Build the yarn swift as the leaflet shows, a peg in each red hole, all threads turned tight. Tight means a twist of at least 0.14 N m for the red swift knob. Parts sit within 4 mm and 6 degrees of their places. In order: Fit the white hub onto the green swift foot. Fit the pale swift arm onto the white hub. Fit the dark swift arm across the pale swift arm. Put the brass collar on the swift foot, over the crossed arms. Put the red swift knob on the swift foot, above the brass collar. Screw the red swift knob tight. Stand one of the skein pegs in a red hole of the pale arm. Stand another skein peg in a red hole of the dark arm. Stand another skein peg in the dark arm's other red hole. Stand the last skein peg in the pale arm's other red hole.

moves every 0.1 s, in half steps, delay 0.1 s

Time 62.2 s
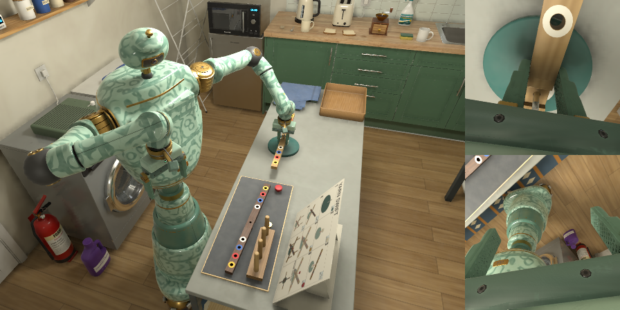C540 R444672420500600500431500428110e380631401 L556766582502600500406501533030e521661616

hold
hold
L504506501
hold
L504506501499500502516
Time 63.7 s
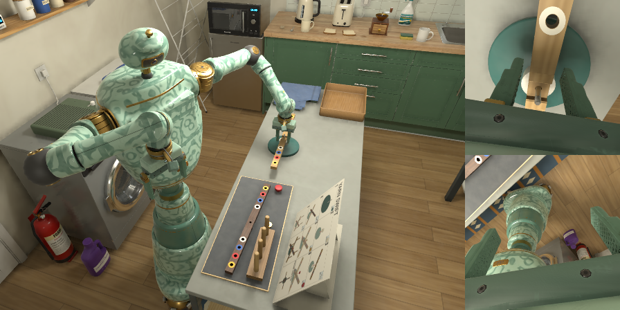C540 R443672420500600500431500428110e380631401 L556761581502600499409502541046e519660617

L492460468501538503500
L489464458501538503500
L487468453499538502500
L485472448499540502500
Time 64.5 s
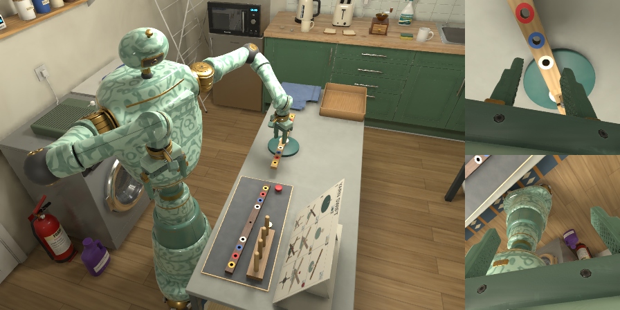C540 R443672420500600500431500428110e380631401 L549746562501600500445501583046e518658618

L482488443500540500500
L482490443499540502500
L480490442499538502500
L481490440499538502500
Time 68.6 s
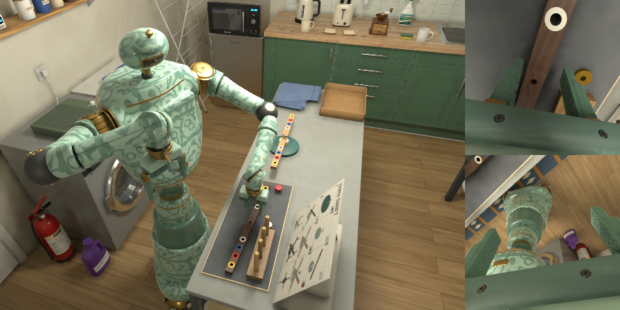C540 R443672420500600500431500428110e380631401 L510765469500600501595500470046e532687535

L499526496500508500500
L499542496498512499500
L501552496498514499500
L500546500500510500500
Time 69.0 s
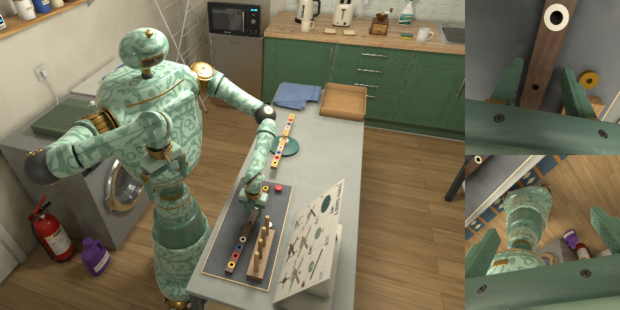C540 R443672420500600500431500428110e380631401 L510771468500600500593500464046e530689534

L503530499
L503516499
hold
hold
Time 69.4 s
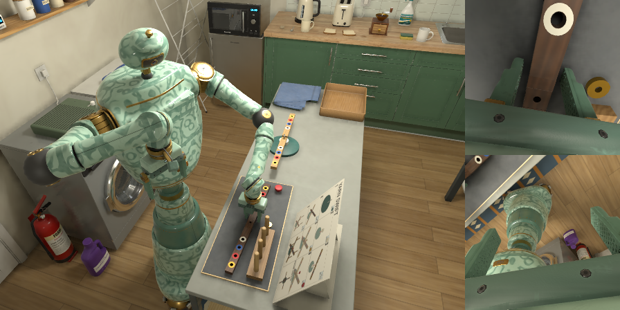C540 R443672420500600500431500428110e380631401 L509776468501600500592500461046e528693533

L504504499500500500460
L504504499500500500460
L503504499500500500471
hold
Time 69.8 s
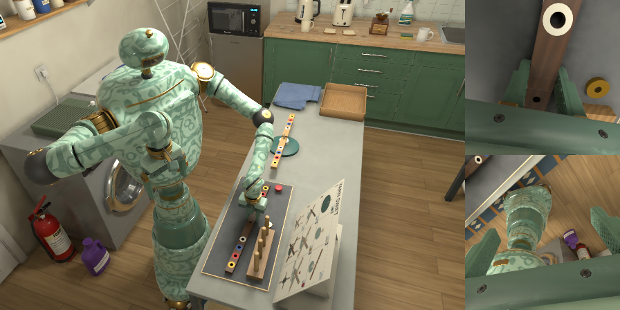C540 R443672420500600500431500428110e380631401 L509776468501600500592499461030e528693533

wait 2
L503496499
L503482499
L504456499
L501432503
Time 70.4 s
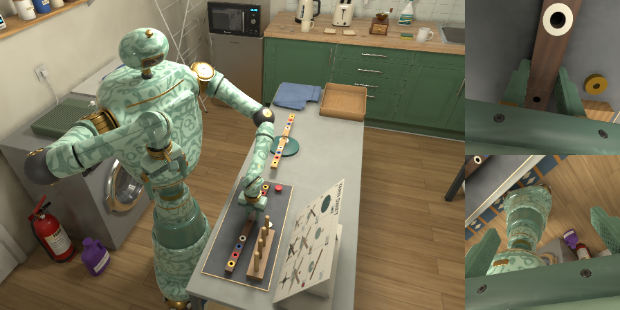C540 R443672420500600500431500428110e380631401 L509773468501600500592499461030e529692533

L496410511499498502500
L493398521499494502500
L492400540501482503500e530428517
L493408557501470503500e529426525
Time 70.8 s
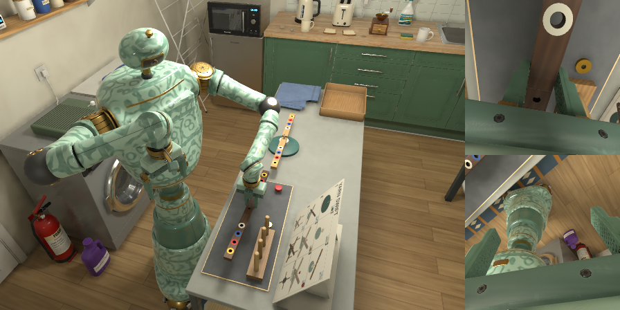C540 R443672420500600500431500428110e380631401 L508756470501600499593499463030e535682537

L497420575500464500500
L505436589502462501500
L516450597501460503500
L525462604501460503500
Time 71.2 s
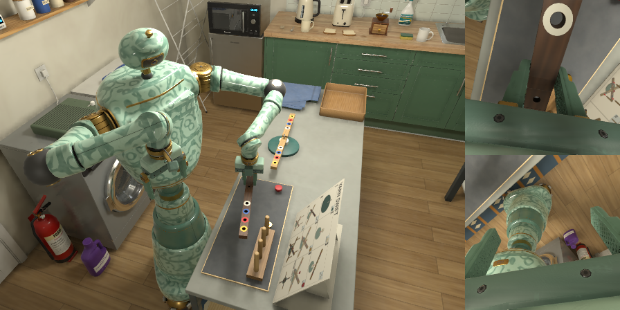C540 R443672420500600500431500428110e380631401 L507738487501600499599499489030e541669550

L532474607502458501500
L536482608502458501500
L540490608501460503500
L545496607501460503500
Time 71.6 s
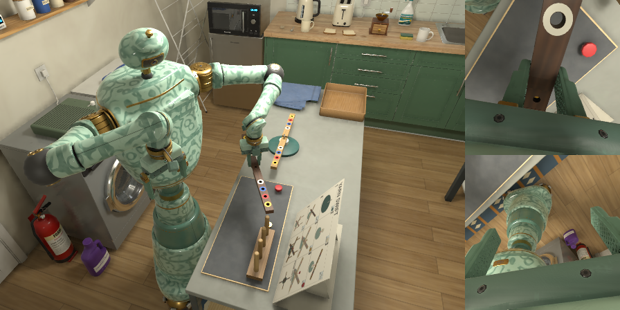C540 R444672420500600500431500428110e380631401 L513732506501600500599499515030e542663574

L549502607502460501500
L550506605502460501500
L552512605502460501500
L552516605500458500500
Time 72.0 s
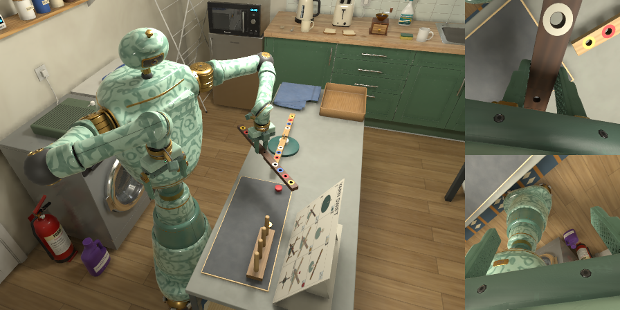C540 R443672420500600500431500428110e380631401 L523731530500600500589500545030e533661599

L552520605500460500500
L551522603502460501500
L551528601502460501500
L550530598500460500500e443492552
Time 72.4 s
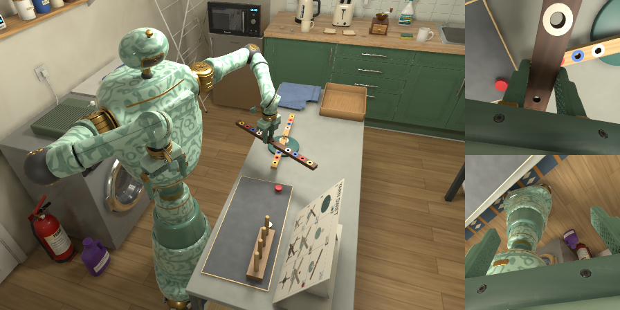C540 R443672420500600500431500428110e380631401 L533735551500600500572501569030e520658617

L549536600500460500500e444496544
L546538597501462498500
L544544596503462499500
L540548591502464501500
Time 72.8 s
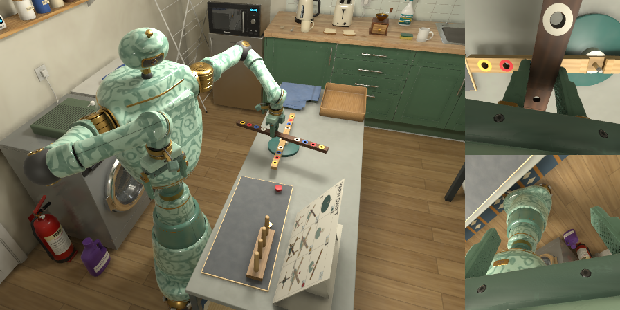C540 R443672420500600500431500428110e380631401 L543742571500600499550500587030e510657625

L533548573500472500500
L527544556501482498500
L517536536
L510528520502498501500
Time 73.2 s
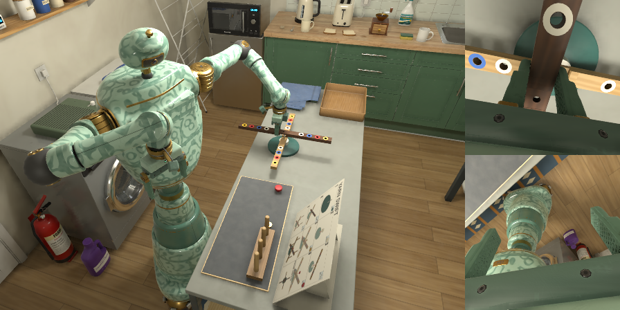C540 R444672420500600500431500428110e380631401 L549750584500600500534500594030e508657626

L506516508
hold
hold
L506504506
L508508513e478500515
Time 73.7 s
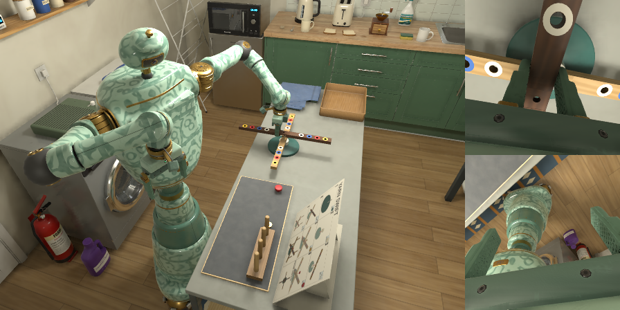C540 R444672420500600500431500428110e380631401 L550753587500600500533500594030e510657626

L510510519497500501500
L512512521
L512514521
L510518519
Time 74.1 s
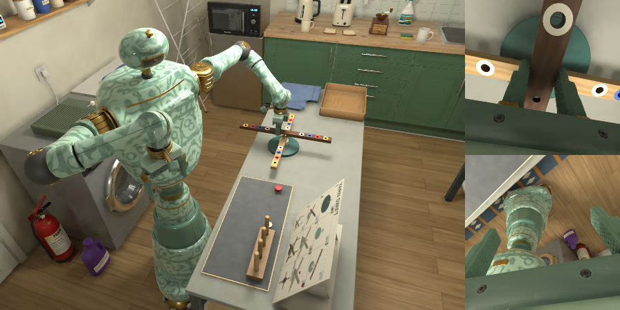C540 R444672420500600500431500428110e380631401 L551754590500600499533501594030e509658626

L507520511500502500500
L506520506
L505520504
L503520503
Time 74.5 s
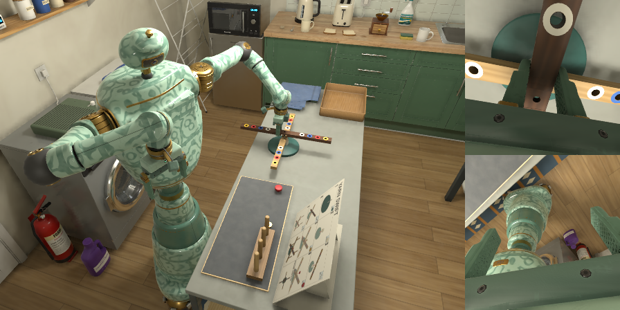C540 R444672420500600500431500428110e380631401 L552757592500600499534501594030e510658625

L504518501
L504514499
L504510501
hold
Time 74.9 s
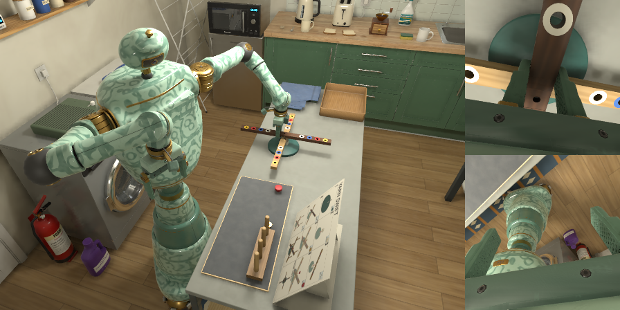C540 R443672420500600500431500428110e380631401 L552760592500600499534501594030e511658624

hold
hold
L504510501
L504514501
hold
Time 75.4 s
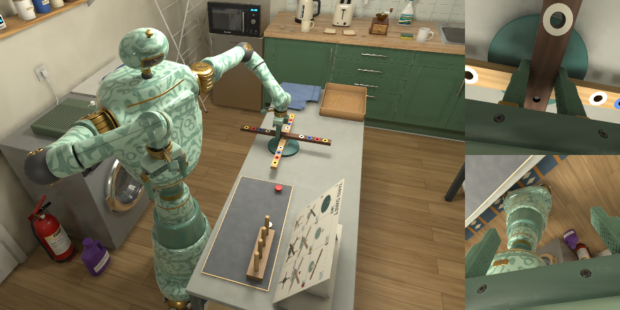C540 R443672420500600500431500428110e380631401 L552760592500600499534501594030e512659624

L506510502
hold
hold
L504506501
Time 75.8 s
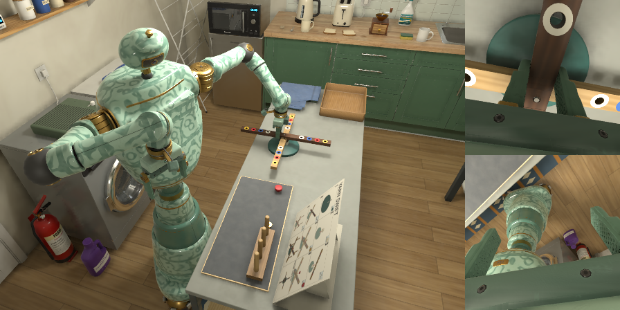C540 R443672420500600500431500428110e380631401 L552762592500600499534501594030e512659623

L504508501
L504510501
L504512501
hold
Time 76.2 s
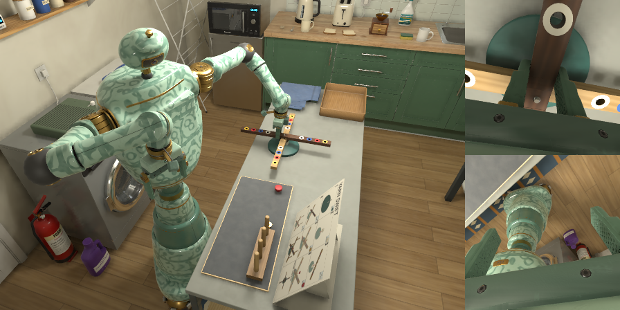C540 R443672420500600500431500428110e380631401 L552762592500600499534501594030e513659623

L504508501
hold
hold
L504512501
L504520501
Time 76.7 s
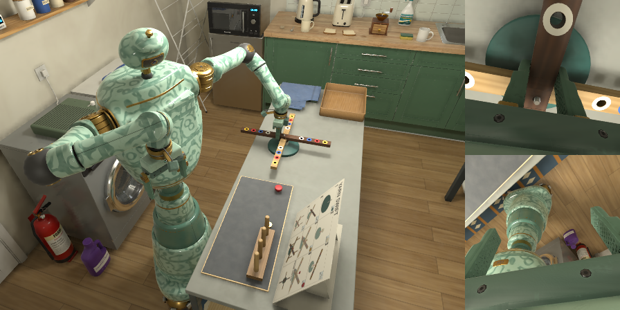C540 R443672420500600500431500428110e380631401 L552763592500600499534501594030e513659623

L506522502
L506518502
L506514502
hold
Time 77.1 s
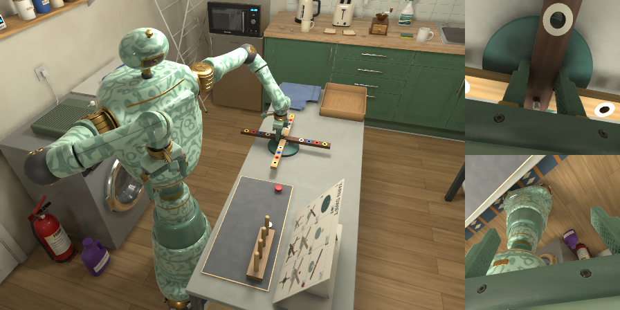C540 R443672420500600500431500428110e380631401 L552766592500600499534501594030e515660621

L504506501
hold
L504506501499500502516
hold
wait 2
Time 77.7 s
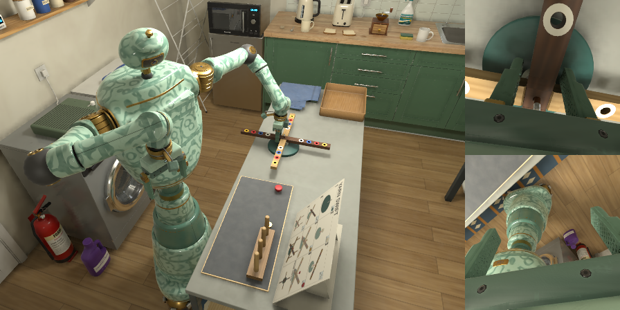C540 R443672420500600500431500428110e380631401 L552766592499600499534501594046e516660621

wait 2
L504498501
L504486501
L504466501
L503450497500498500500
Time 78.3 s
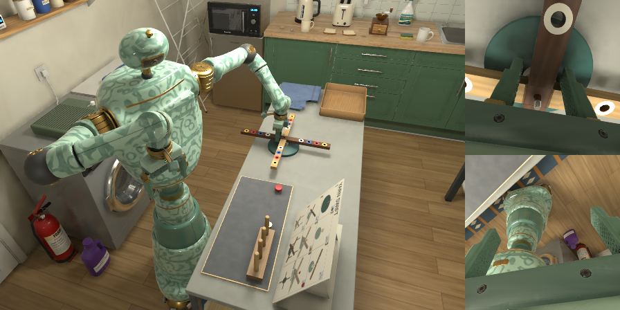C540 R444672420500600500431500428110e380631401 L552764592500600499534501594046e514659622

L500440475500486500500
L495440447502472501500
L490458420501464503500
L488478402501462503500
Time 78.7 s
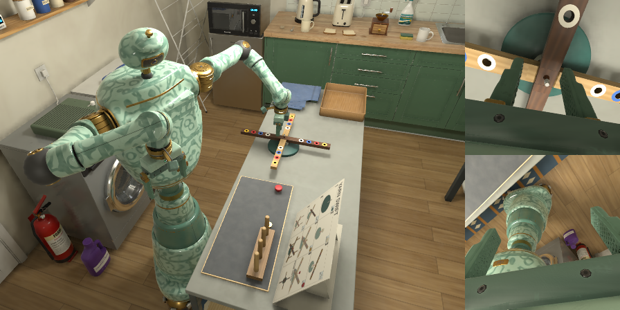C540 R443672420500600500431500428110e380631401 L551752587500600499525501597046e509657626

L487494393500460500500
L486502391500460500500
L485506393500462500500
L485508393500462500500
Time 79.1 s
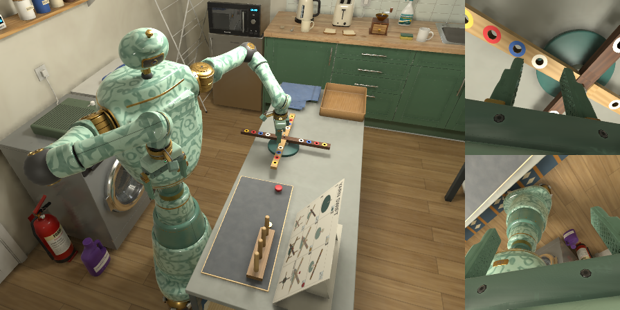C540 R444672420500600500431500428110e380631401 L547748566500600500497500600046e517658620

L485510393500460500500
L487512393500460500500
L485514393500462500500e556512420
L485514393500462500500e552512412
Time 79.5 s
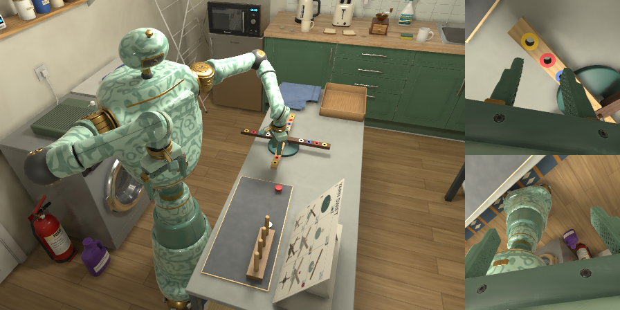C540 R443672420500600500431500428110e380631401 L542749544500600500470500595046e528662607

L488514392500460500500e548512407
L484518395500460500500
L487516393500462500500
L485516393500462500500
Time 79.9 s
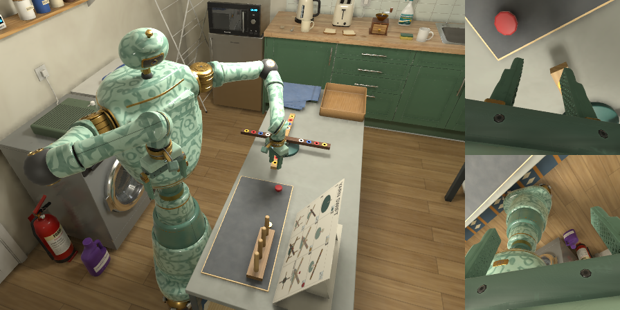C540 R443672420500600500431500428110e380631401 L539751524500600500448500585046e538666588

L485518393500462500500
L485520393498462499500
L486520395499462497500
L484520395499460497500
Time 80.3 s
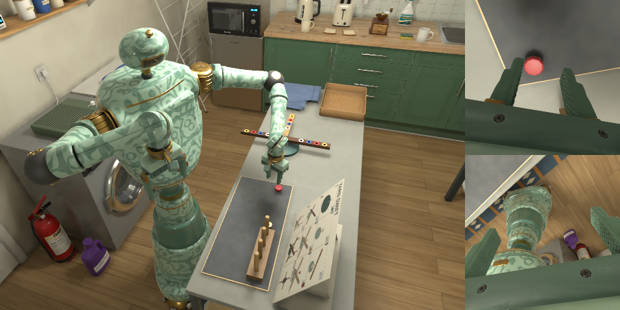C540 R443672420500600500431500428110e380631401 L534754500499600500424499565046e542670566

L484522395500462500500
L484524395500462500500
L486528397498462499500
L488528402499464497500
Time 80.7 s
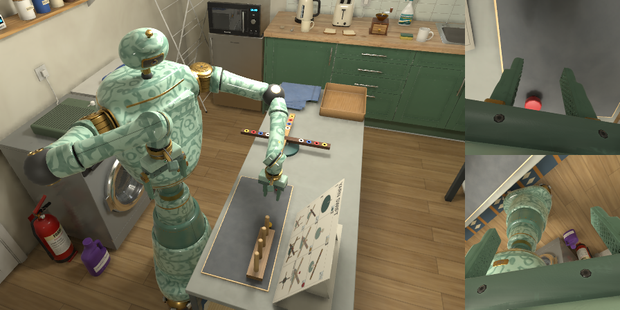C540 R443672420500600500431500428110e380631401 L529758478499600501409499542046e539674545

L490530420498470499500
L492530438498476499500
L498526463498484499500
L500522481500490500500
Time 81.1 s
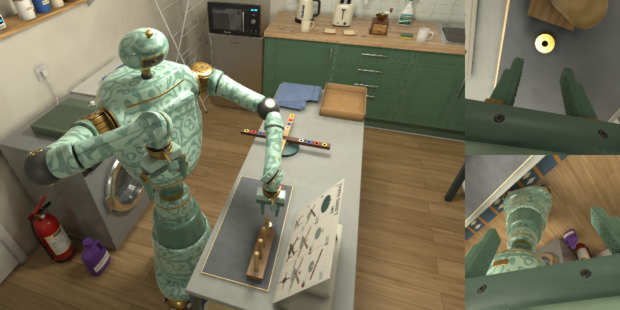C540 R443672419500600500431500428110e380631401 L526763461500600500402500521046e532679528

L505514493
hold
hold
hold
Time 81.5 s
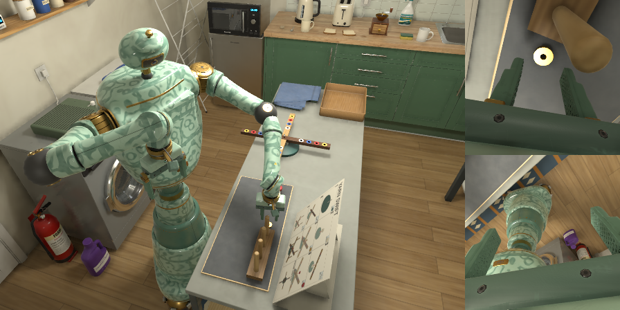C540 R443672420500600500431500428110e380631401 L526766459500600500401500516046e530681525

L503516499
L503528499
L503544499498500499500e485512482
L504552499
L503546499
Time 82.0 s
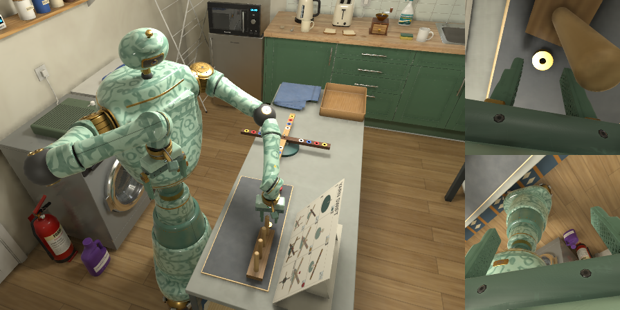C540 R443672420500600500431500428110e380631401 L525770459500600500401500516046e528684525

L503532499500502500500
L504516499
hold
hold
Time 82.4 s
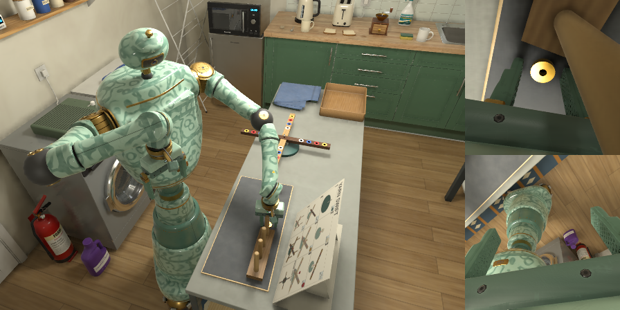C540 R443672420500600500431500428110e380631401 L525776459500600500401500517046e526687523

hold
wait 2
L506504496
hold
L503506497
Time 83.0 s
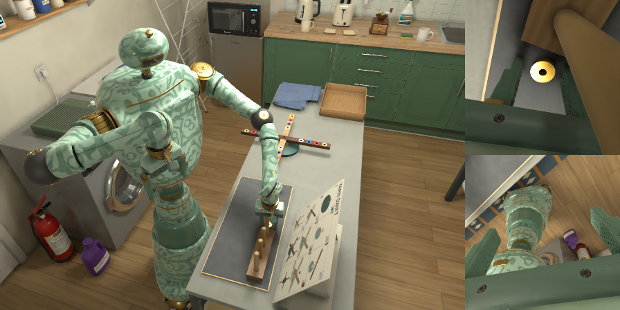C540 R443672420500600500431500428110e380631401 L526776459500600499401500517046e526687523

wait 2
L504504499500500500460
L504504499500500500460
L503504497500500500460
L503504497
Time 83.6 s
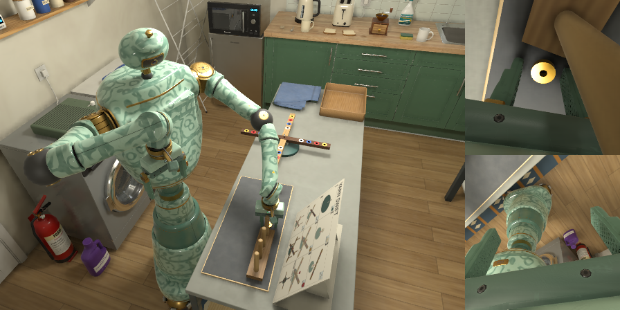C540 R443672420500600500431500428110e380631401 L526777459501600500401501517046e526687523

hold
hold
L504504499500500500465
hold
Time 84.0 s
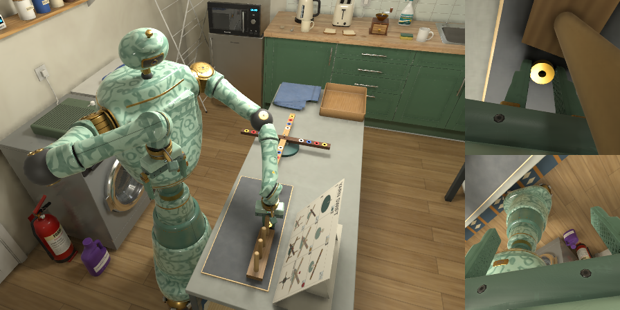C540 R443672420500600500431500428110e380631401 L526777459501600499401501517027e526687523

hold
L503504499
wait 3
L503494499
L504484501499498502500
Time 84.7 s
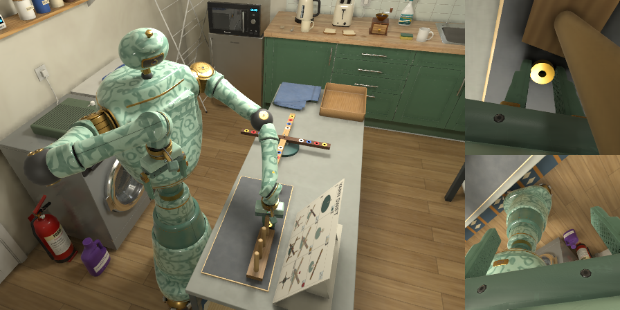C540 R443672420500600500431500428110e380631401 L526776459501600499401501517027e526687523

L511470523499492502500
L519460549502482501500
L528460578502476501500
L531468598502472501500
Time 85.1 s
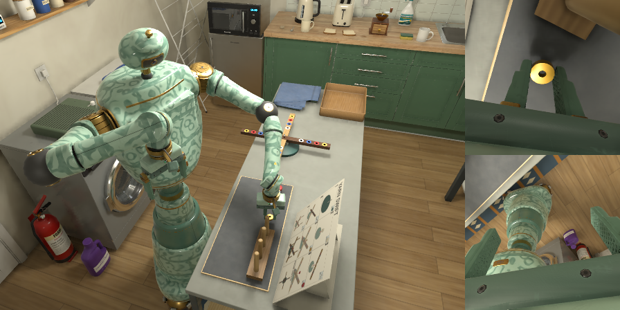C540 R443672420500600500431500428110e380631401 L527769465501600499400501509027e531682529

L533474609499470502500
L535478612499470502500e532456594
L535482612501470503500e522460593
L535482610502470501500
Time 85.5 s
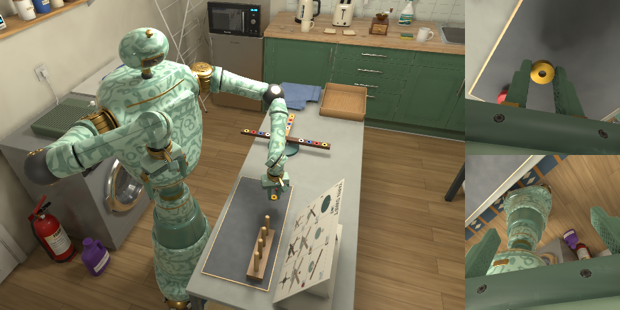C540 R444672420500600500431500428110e380631401 L534763487501600499401501488027e540675550

L535482612502470501500
L535484612502470501500
L535486612502470501500
L534486614502470501500
